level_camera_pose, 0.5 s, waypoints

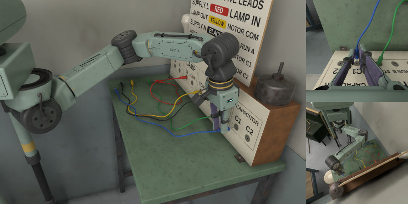R 215 414 547, 20 98 6, -29 0 96, 11. Base. Camera 504, 1 52 86, 100 -1 0
R554604387520598506471500596011 B500500500

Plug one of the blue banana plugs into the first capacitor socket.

R557604388520598506471500596000
